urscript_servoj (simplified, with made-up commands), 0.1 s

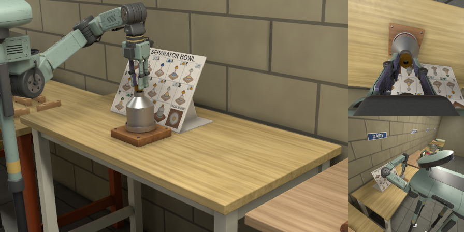R joints -22 110 67 112 65 106 -111, 549 -245 205, 6 5 -100, -25 97 3, 32. Torso joints 602. Base. Camera -437 -1724 645, 58 75 -31, 79 -62 -3
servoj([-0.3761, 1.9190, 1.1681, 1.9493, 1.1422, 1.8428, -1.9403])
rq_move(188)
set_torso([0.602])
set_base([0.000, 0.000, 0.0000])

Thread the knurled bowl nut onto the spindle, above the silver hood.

servoj([-0.3920, 1.8944, 1.1426, 1.9736, 1.1664, 1.8344, -1.4588])
rq_move(212)
set_torso([0.601])
set_base([0.000, 0.000, -0.0001])
